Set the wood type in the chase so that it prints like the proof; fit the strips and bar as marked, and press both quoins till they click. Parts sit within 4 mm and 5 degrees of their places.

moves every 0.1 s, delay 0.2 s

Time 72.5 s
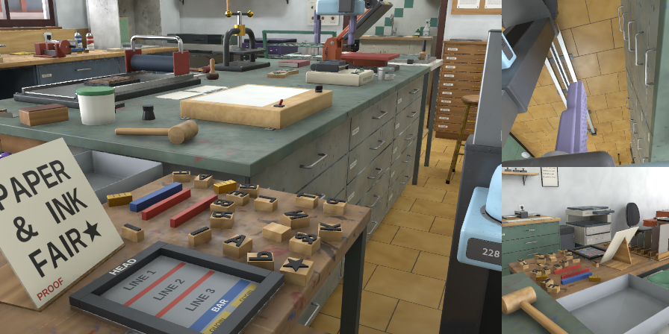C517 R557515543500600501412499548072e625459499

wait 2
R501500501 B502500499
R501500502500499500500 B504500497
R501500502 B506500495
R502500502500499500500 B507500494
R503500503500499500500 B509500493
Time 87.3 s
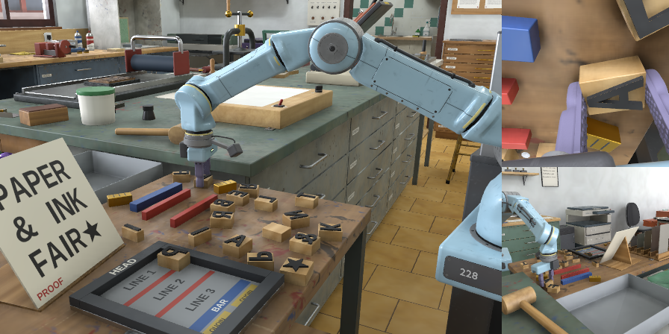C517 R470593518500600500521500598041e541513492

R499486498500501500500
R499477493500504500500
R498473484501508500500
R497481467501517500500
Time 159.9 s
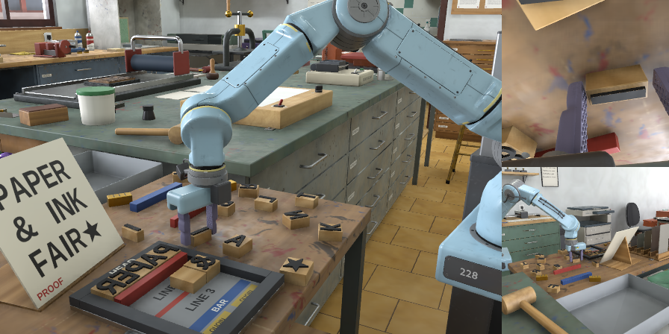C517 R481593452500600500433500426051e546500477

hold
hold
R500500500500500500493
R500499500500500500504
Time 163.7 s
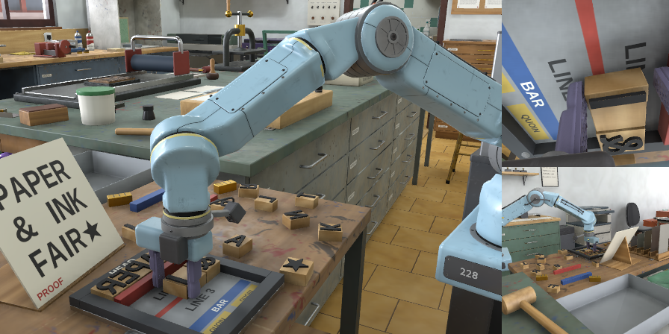C517 R479592400500600500412500547051e544509436

R500500500
R501499500
R501493500
R501487500
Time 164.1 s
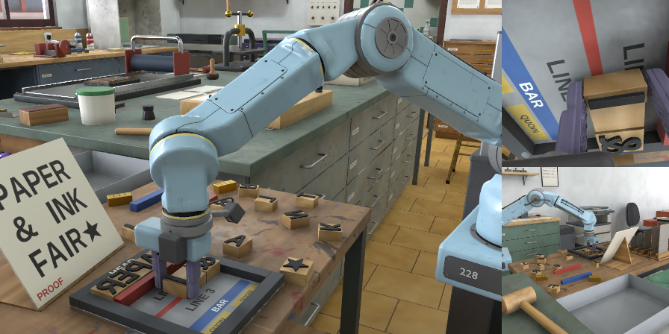C517 R479592401500600500412500547045e544509436

R502479503500503500500
R505475508500509500508
R512481519501520500500
R520490530501532500500
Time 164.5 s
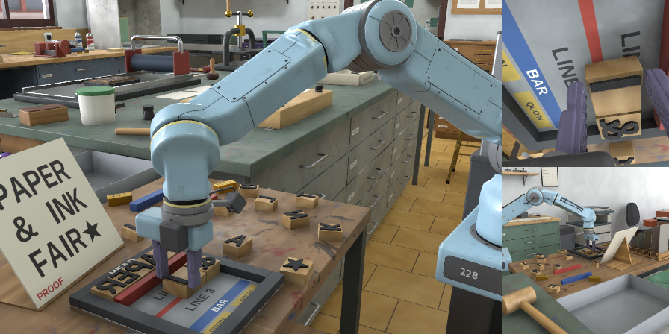C517 R479587401500600500413500549045e546506437

R526497540500542500500
R529498545500547500500
R530500547500550499500
R530500547500550499500
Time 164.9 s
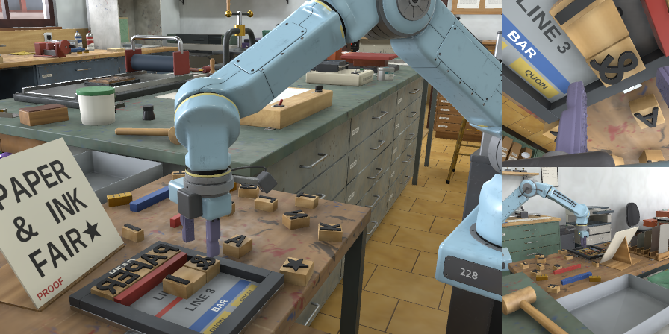C517 R489581416499600500450499586053e556490443

R530500548501550499500
R530499548501550500500
R530499546501549500500
R530500546500549499500
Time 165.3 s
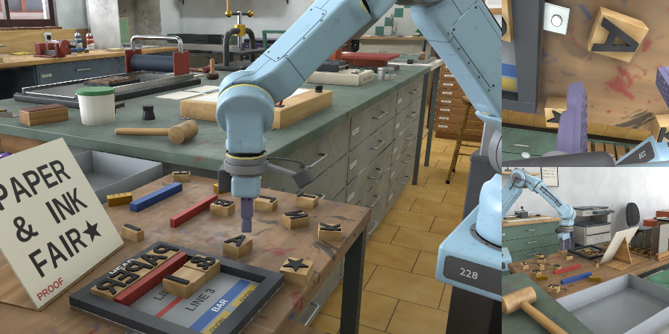C517 R500581434500600500513500599053e564482447

R526500541500544499500e515489510
R522500536501538500500e512491509
R515502525501526500500
R509504515500516500500
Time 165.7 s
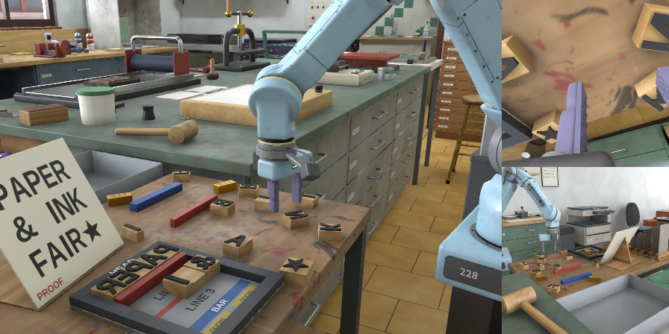C517 R512581453500600500575500566053e572475450

R504504507500507499500
hold
hold
hold
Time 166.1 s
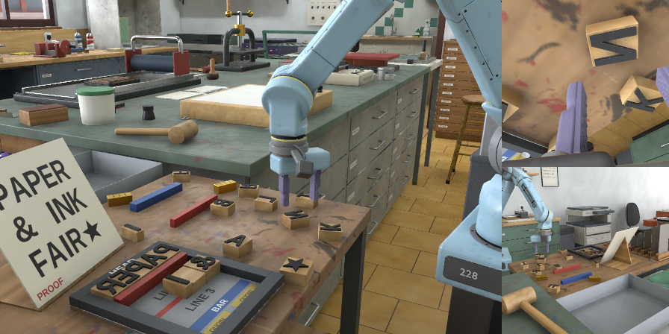C517 R517582461500600500590500543053e573474452

R499503502500500500497
R499507505
R499515508
R499521508
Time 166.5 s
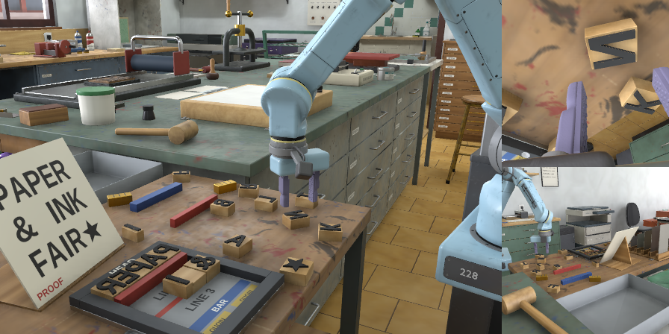C517 R517583462500600500590500543050e573474452

R499521504
R500517501
R501511501
R502507502500500500486
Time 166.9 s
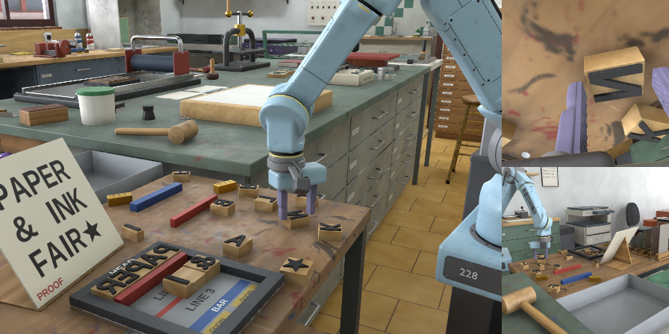C517 R516591464500600500590500543050e567478453

hold
hold
hold
hold
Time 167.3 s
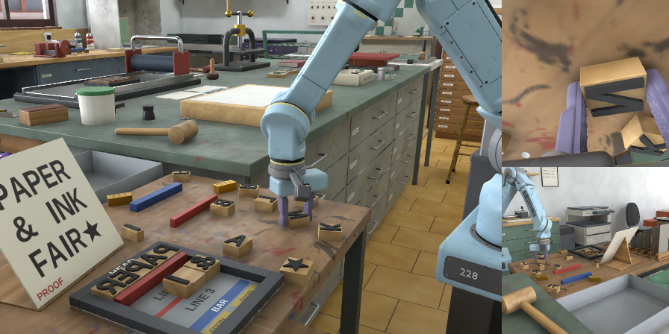C517 R517594464500600500590500543042e565479454

R500500500500500500493
R500499500500500500504
R500493500
R499486499
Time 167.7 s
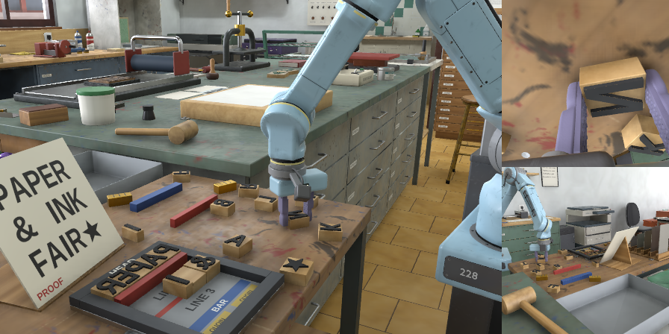C517 R517594464500600500590500543041e565479454

R497478495500496500500
R492474488500489500500
R484479474500477500500
R477489461500465500500
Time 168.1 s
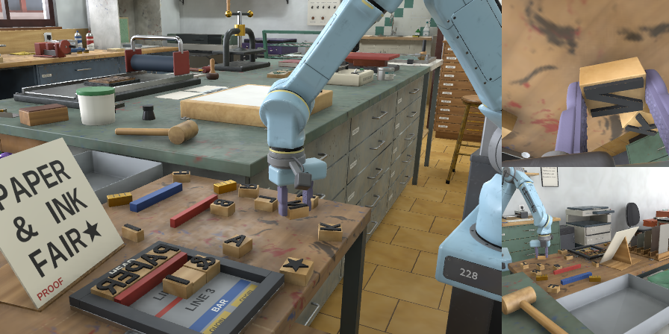C517 R516587463500600500588500547041e569477453

R471497452500457500500
R468499447499452500500
R467501446499451500500
R468501446499451500500
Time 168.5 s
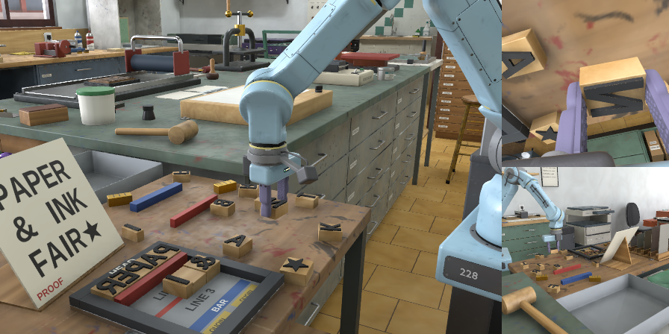C517 R506582445501600501551499586041e568478450

R468501446499451501500
R468501446499451501500
R468500447500451500500
R468500448500452500500
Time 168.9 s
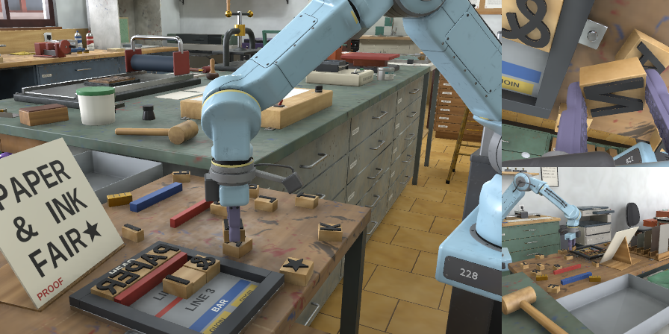C517 R492582422501600501480500598041e558487444

R471502452499457501500
R476503460499463501500
R483505472499474500500
R490507484500486500500
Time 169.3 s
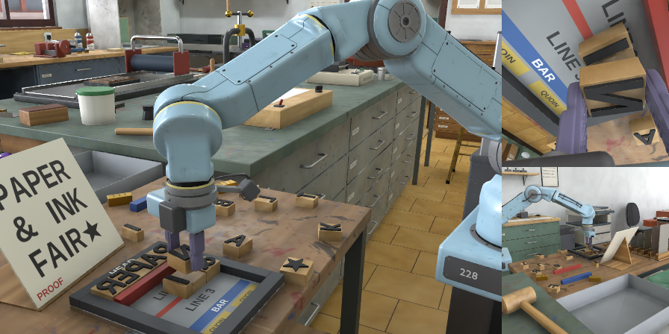C517 R479583400500600501423499564041e548503436

R495505494500494501500
hold
R500500500
hold
